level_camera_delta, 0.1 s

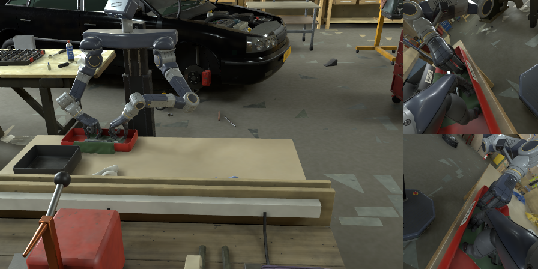R -592 904 1916, 0 100 0, 100 0 -5, 32, tips 15 23 125, 24 71 126, 6 70 125, -9 40 66, -21 39 59. L -444 904 1903, 0 100 0, 100 0 -5, 32, tips 15 -23 124, 24 -70 125, 6 -70 125, -10 -40 66, -21 -39 59. Base. Camera 1744, 0 43 90, 100 1 0

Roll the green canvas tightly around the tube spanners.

R500503501500500500499t500500500i500500500m500500500r500500500l500500500 L500504500500500500501t500500500i500500500m500500500r500500500l500500499 B500500500
